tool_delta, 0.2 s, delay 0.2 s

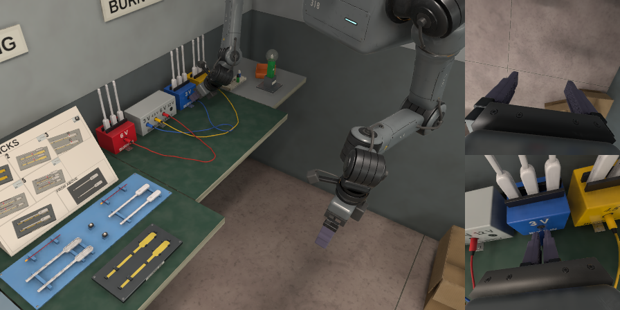R -148 865 1439, -57 72 40, 57 0 82, 11. L 249 731 620, -14 99 7, 56 2 83, 94. Base. Camera 1719, 1 63 77, 100 -2 0

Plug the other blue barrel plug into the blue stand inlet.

R508500507500500500489 L500500500 B500500500
